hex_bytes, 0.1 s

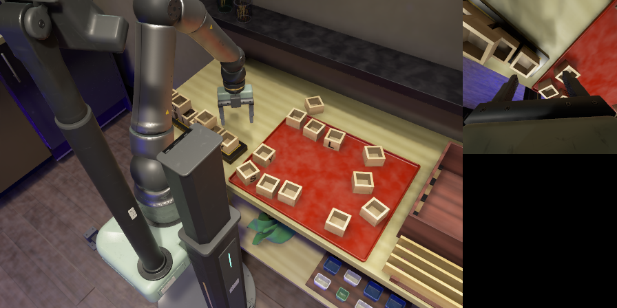R -43 875 887, 0 99 -17, 100 0 5, 84. Base. Camera 1795, -5 76 64, 100 7 0

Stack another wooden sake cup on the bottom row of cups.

7C58888288277C08E33B9800800800
